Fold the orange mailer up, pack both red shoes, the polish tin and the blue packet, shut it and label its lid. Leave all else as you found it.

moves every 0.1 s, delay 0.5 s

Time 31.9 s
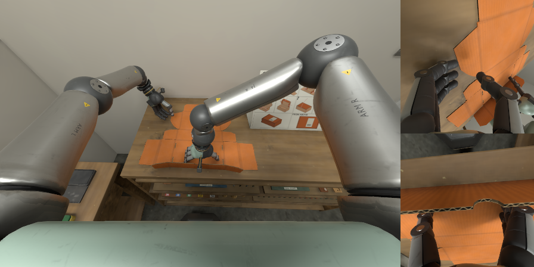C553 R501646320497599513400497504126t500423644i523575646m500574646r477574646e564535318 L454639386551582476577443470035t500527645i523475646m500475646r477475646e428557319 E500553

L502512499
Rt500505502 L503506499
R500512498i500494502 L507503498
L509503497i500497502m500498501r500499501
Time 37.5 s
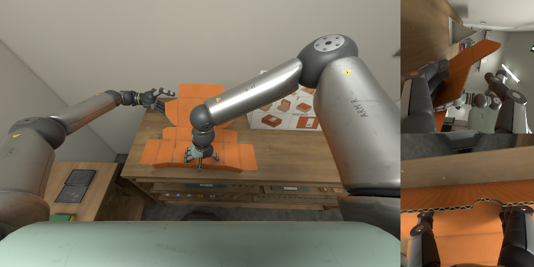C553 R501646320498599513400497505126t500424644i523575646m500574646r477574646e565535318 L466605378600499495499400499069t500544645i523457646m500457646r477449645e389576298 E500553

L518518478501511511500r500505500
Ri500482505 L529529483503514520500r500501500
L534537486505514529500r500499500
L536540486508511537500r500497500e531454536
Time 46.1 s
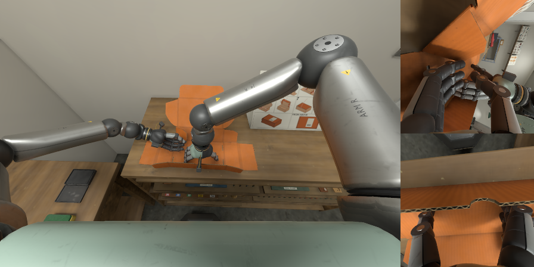C553 R501646320498599513400497505126t500425645i523573647m500574646r477574646e564535318 L475637335593538495538407498010t500515645i523487646m500487647r477487647e370569280 E500553

Ri500489503 L458497482501500512500
Rt500503501 L466497470500500506500
L475499458499501499500
Ri500489504 L484501448499501494500
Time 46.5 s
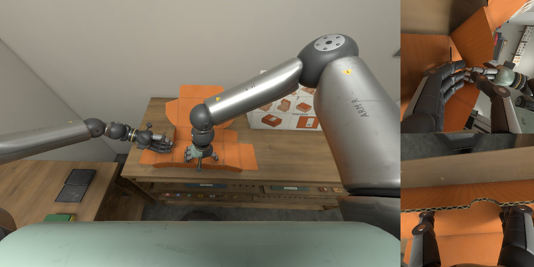C553 R501645320498599513400497505126t500425645i523573647m500574646r477574646e565535318 L460636332589544495544410498010t500515645i523487647m500487647r477487647e365562271 E500553

L493502445499501492500
L501502448500500493500
Ri500490504 L508503455500500494500
L517503469499501495500
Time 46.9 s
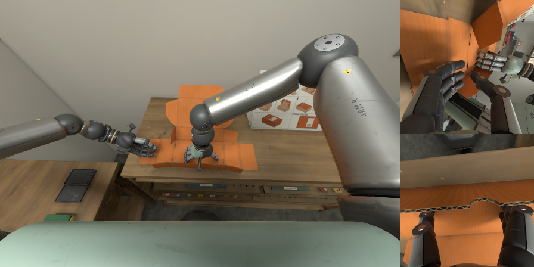C553 R501645320498599513400497505126t500425645i523573646m500574646r477574646e565535318 L443635322584554496554416497010t500515645i523487647m500487647r477487647e358558256 E500553

L523503484499501495500
L522502499499500496500
Rt500502501 L519502511500500496500
Ri500490504 L513501521500500497500
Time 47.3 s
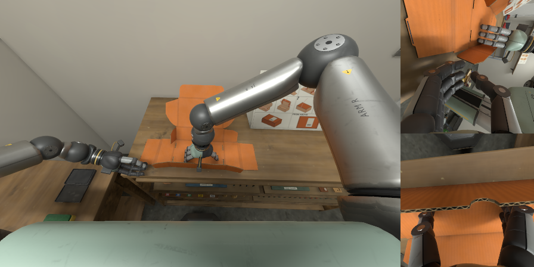C553 R501645320498599513400497505126t500425645i523573647m500574646r477574646e565535319 L441636300589546496545411497010t500515645i523487647m500487647r477487647e356557239 E500553

L508500527e504503526
L507499530
L508500530
Rt500502500i500491503 L512501530
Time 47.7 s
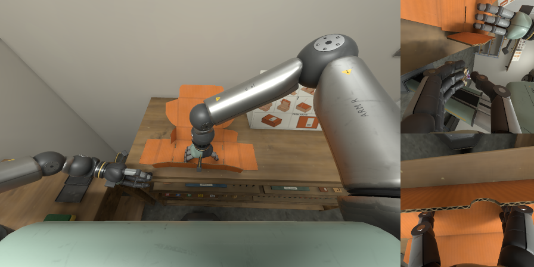C553 R501645321498599513400497505126t500425645i523573647m500574646r477574646e565535319 L449637295592539495539408498010t500515645i523487647m500487647r477487647e356559243 E500553

L516500531
L519499528
Rt500502501 L522499524
Ri500492503 L526500519
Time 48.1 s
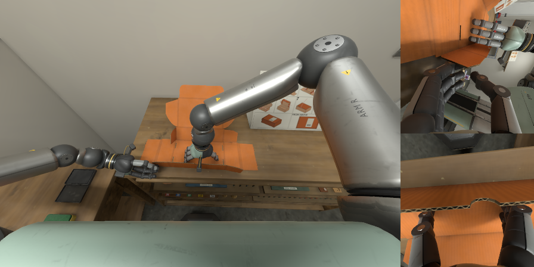C553 R501646320497599513400497505126t500425645i523573647m500574646r477574646e565536319 L453637306593537494537407498010t500515645i523487647m500487647r477487647e358561254 E500553

L528500516t500501500
L527500509
L526501502
L523501493
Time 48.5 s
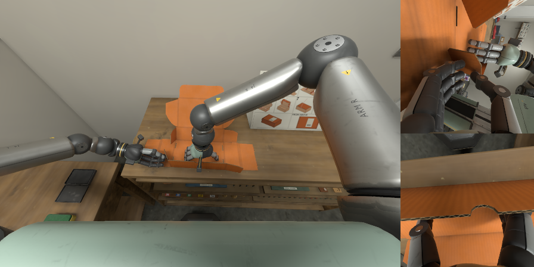C553 R501646320497599513400497505126t500424644i523573647m500574646r477574646e565536319 L460637318593537494537407498009t500514645i523487647m500487647r477487647e362564266 E500553

Ri500493503 L519500486e502502503
L512500489r500500499e500498501
hold
Lr500501500
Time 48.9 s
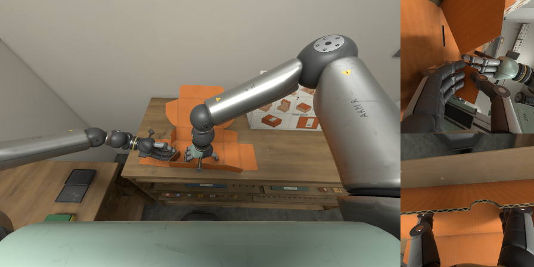C553 R501646320497599513400497505126t500424645i523573647m500574646r477574646e565536318 L471637324593537494537407498010t500515645i523487647m500487647r477487647e366567273 E500553

L506500493
Lr500501502
Ri500493502 L506500493
hold
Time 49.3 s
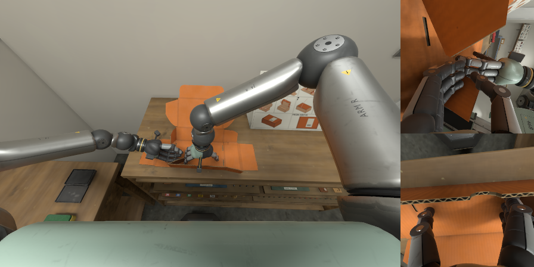C553 R501645320497599513400497504126t500424645i523573647m500574646r477574646e566535318 L476637322592538496538408497010t500515645i523487647m500487647r477487646e367566274 E500553

Ri500494502
hold
hold
Rt500502501 Lr500501502
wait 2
Rt500501501i500494502
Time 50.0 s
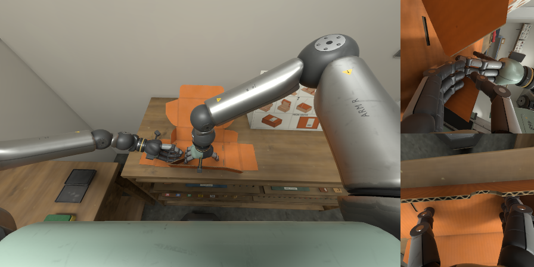C553 R502645320497599514400497504126t500425645i523574647m500574646r477574646e566535318 L476637321592538495538408497010t500515645i523487647m500487647r477487647e367566274 E500553

hold
Lr500500501
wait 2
L497499493499500501500t500503500i500497500m500496500r500496501
L486498493499500503500t500507500i500493500m500493500r500491501
L474497496499499506500t500510500i500490500m500490500r500486501
Ri500494502 L467495500500499508500t500512500i500489500m500489500r500483500
L465495498500496509500i500491500m500491500r500484500
Rt500499500 L468494494497492510500r500494499
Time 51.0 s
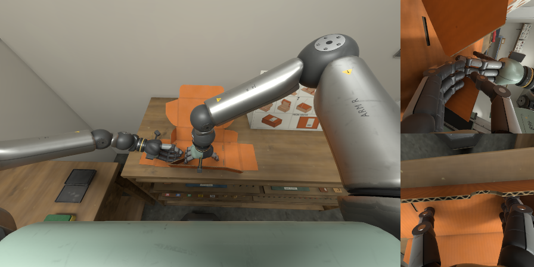C553 R501645320497599514400497504126t500425645i523574647m500574646r477574646e565535318 L476637321592539495539408497011t500515645i523486647m500487647r477488647e366565273 E500553

Rt500500499 L481489498484484512500r500501499
Rt500500499 L495484505471476514500
Rt500501500 L502482509465470515500r500503500
Rt500501500 L503482510466468514500
